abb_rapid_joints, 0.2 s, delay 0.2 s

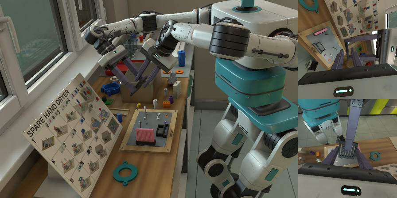R joints 87 26 -80 60 -53 103 85, 473 -93 220, -49 48 -73, 71 71 0, 69. L joints 113 18 -101 111 81 -56 145, 458 -79 238, 40 -40 -82, 58 -58 57, 30. Torso joints 315. Base. Camera 712 955 764, -22 -84 -50, -95 30 -8
T_ROB_R: MoveAbsJ [87.1,26.4,-80.0,59.7,-53.4,103.1,85.2], vmax, fine, tool0;
T_ROB_R: g_MoveTo 68.7;
T_ROB_L: MoveAbsJ [112.6,18.5,-101.4,111.1,80.6,-55.8,145.0], vmax, fine, tool0;
T_ROB_L: g_MoveTo 29.7;
Set_torso [315.2];
Set_base [0.0,0.0,0.0];

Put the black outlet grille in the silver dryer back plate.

T_ROB_R: g_MoveTo 91.7;
T_ROB_L: g_MoveTo 0.0;
